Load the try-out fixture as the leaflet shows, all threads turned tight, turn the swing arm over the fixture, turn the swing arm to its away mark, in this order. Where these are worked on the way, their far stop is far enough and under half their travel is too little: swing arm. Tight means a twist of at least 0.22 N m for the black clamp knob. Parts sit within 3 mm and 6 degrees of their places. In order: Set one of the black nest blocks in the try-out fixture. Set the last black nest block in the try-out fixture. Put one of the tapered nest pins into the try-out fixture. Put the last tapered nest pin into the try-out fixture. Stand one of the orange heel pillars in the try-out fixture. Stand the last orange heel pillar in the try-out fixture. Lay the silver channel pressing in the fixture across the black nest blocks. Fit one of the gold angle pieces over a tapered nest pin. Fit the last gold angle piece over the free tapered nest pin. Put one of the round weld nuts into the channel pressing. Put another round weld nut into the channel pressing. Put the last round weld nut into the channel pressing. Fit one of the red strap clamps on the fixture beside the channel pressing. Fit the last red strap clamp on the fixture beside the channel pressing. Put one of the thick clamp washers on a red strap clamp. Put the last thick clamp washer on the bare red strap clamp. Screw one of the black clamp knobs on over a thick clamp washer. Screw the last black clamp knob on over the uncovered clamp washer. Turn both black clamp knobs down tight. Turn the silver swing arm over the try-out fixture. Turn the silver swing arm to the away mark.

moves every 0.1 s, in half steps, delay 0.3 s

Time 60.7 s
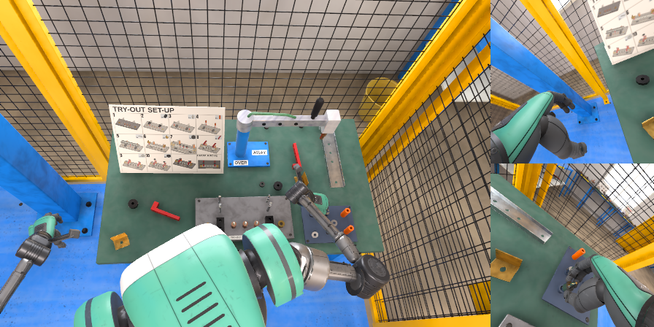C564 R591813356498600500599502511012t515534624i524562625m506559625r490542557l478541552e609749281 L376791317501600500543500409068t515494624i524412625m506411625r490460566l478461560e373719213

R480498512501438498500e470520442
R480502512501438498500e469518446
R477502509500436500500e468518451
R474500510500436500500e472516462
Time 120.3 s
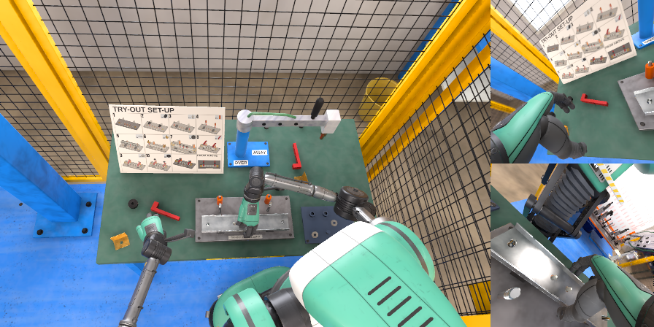C564 R529814339481598501508503400071t515504625i524589626m506589626r490540565l479539559e613770345 L455791320501600500543500410067t515494624i524412625m506412625r490460566l478461560e454719216

R560456544497558497500 L386556516t500490500i500511500m500512500
R567462547497562497500 L395556515t500490500i500504500m500505500
R570470547495564496500 L423558509t500497500i500504500m500505500
R573476547495564496500 L452554505500500503500t500496500
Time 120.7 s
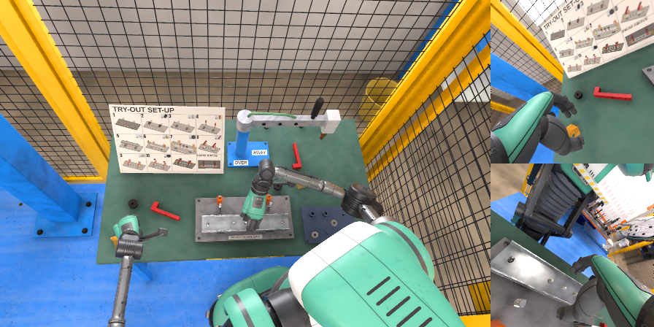C564 R534803343482598505488502401073t515503625i523591626m506591626r490540566l479539559e623768347 L432802323502600500542499409039t515481624i524428625m506426625r490460566l478461560e454732220

R576484549495564496500 L476534501t500494498i500504499m500504498r500500499l501500499
R579490552495564496500 L492512501t500498500i500501500m500501500r500499500l501500500
R581494553494564498500 Lt500494498i500503499m500503499r500500499l501500499
R581496553494564498500 L500502500t501488497i499506499m500506499r500500497l500500498
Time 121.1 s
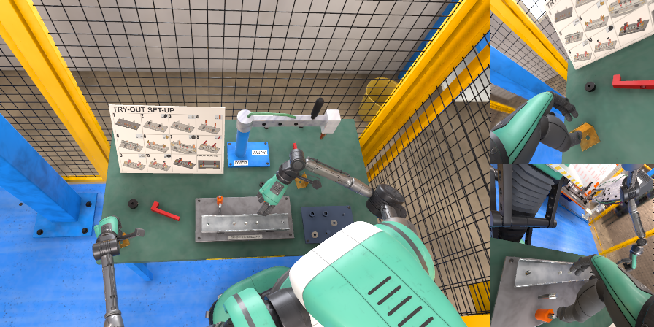C564 R550795354488599509443500418073t515503625i523591626m506591626r490540566l479539559e644765345 L415814325502600500542499409024t515474625i524435625m506434625r490460566l478461560e455745228

R579498554493564497500 Lt500499500i499500500m500501500r500501500l500501500
R578500556491562498500 Lt500505502i500497501m500497501r500500501l500500501
R580500557493562499500
R581496558493564499500
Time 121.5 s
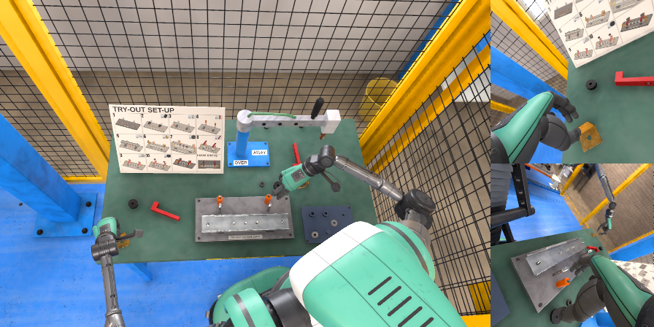C564 R567793365494599508411499455073t515503625i523591626m506591626r490540566l479539559e664757338 L414815325501600500542500409013t515466623i524439624m506438624r490460565l479461559e455746228

R583494560493564499500e553392479
R582492561496562499500e541376484
R575490556497556500500
R562490548497548500500
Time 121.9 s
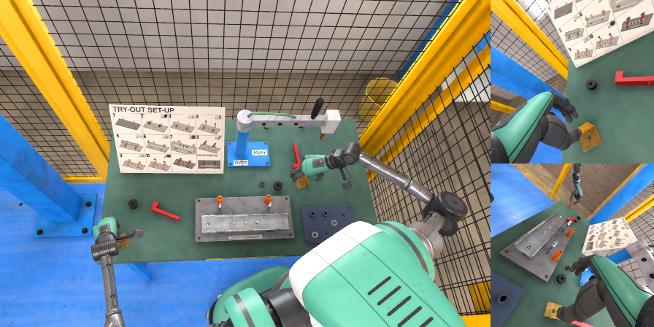C564 R584793378498600503400498502073t515503625i523591626m506591626r490540566l479539559e679742331 L414816325501600500542500409020t515470625i523436625m506436625r490460566l479461560e455746228

R536496529498528499500
R512500510
hold
R500502500500500500500
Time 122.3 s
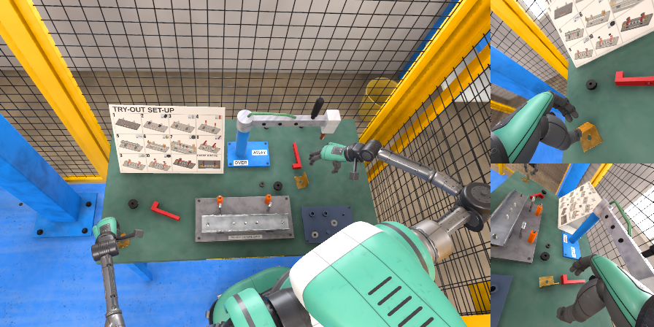C564 R602790391499600499411499546073t515503625i523591626m506591626r490540566l479539559e684716329 L414816325501600500542500409020t515470625i523436625m506435625r490460566l479461560e455746228

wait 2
R500504500
hold
R500504500
hold
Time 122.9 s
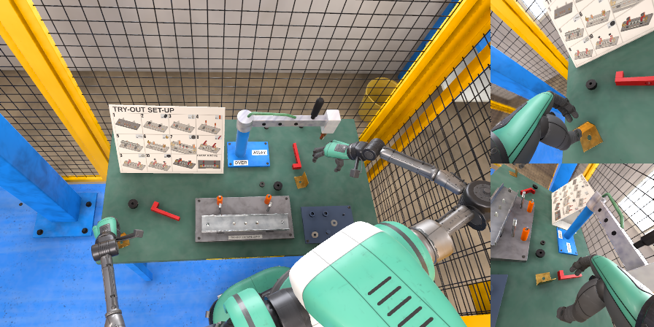C564 R602790391499600499412500548073t515503625i523591626m506591626r490540566l479539559e684716329 L414816325501600500542500409020t515470625i523436625m506435625r490460566l479461560e455746228

hold
L494520498
L490538497500502500500t500497500i500502500m500502500
L494538498t500496499i500501500m500501500
L497526500t500491498i500503499m500503499r500500498l500500498
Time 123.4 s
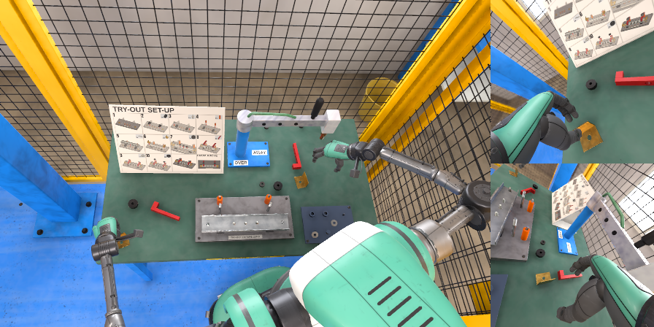C564 R602791391499600499412500548073t515503625i523591626m506591626r490540566l479539559e684716329 L414816325501600500542500409020t515470625i523436625m506435625r490460566l479461560e455746228

L500514500t500499500i501500500m501500500r500500501l501500500
Lt500496499i500502499m500502499r500500499l500500499
Lt501494498i499503499m500503499r500499498l500500498
Lt500501501i500501501m500501501r500500501l500500501
